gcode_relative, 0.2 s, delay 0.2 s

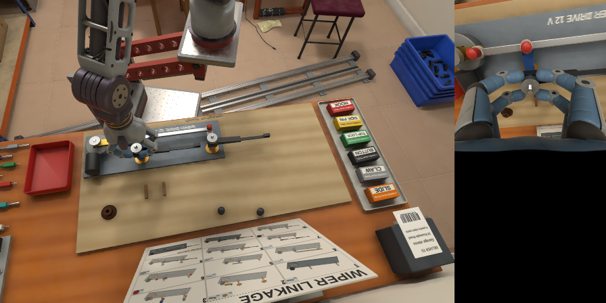R 156 -518 871, 0 0 -100, 98 21 0, 16, tips 18 -16 130, 18 16 130, -18 16 131, -18 -16 130. Base. Camera 405 -814 1508, 0 46 -89, 99 11 5

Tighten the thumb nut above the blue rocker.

G91 G1 X0.0 Y0.0 Z0.0 A0.0 B0.0 C0.0 S4.5
M100 (thumb) 0.0 2.2 0.0
M100 (index) 0.0 -2.7 0.0
M100 (middle) 0.0 -2.6 0.0
M100 (ring) 0.0 2.7 0.0
